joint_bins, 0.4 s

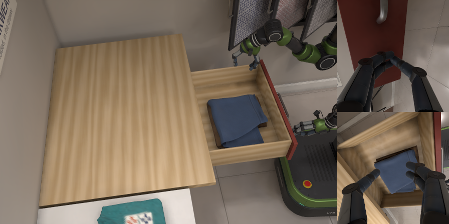R joints -7 5 127 -12 -85 -168, 529 -195 258, 13 -2 -99, -98 16 -14, 56, tips 0 -37 146, 12 36 147, -12 36 147. L joints -73 -33 113 -24 -73 77, 297 64 47, 90 -4 -43, -43 2 -90, 0, tips 0 4 144, 12 -6 146, -12 -4 146. Torso joints 531. Base. Camera 856 994 1453, 3 -61 -79, -100 2 -5

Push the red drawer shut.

128 128 128 128 128 128 113 128 128 128 128 128 128 128 128 128 153 132 126 131 136 105 0 128 128 128 128 128 128 128 128 128 128 128 128 128
